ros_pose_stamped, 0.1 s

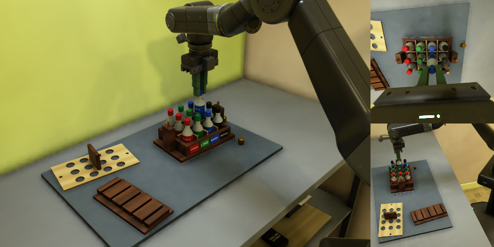R 442 -565 188, 0 0 -100, -67 -75 0, 16. Base. Camera 396 431 621, 8 -87 -48, -100 -8 -2
pose: {position: {x: 0.4421, y: -0.5653, z: 0.1876}, orientation: {x: 0.934, y: -0.357, z: 0.000, w: 0.001}}
gripper: {position: 0.0162}
base: {forward: 0.0000, left: 0.0000, turn_left: 0.000}

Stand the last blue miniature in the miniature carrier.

pose: {position: {x: 0.4425, y: -0.5654, z: 0.1766}, orientation: {x: 0.934, y: -0.357, z: 0.000, w: 0.001}}
gripper: {position: 0.0092}
base: {forward: 0.0000, left: 0.0001, turn_left: 0.000}
